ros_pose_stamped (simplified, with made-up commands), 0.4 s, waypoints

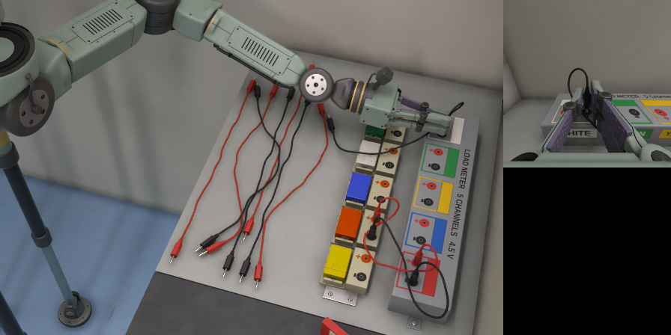R 998 61 93, 94 -32 -8, -32 -95 0, 12. Base. Camera 621 -873 1084, 1 64 -77, 100 -2 -1
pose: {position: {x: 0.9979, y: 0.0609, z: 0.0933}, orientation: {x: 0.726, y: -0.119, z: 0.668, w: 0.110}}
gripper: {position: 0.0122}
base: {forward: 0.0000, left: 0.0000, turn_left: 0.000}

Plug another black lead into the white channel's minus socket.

pose: {position: {x: 0.9977, y: 0.0609, z: 0.0827}, orientation: {x: 0.726, y: -0.119, z: 0.668, w: 0.110}}
gripper: {position: 0.0064}
base: {forward: 0.0001, left: 0.0000, turn_left: 0.000}
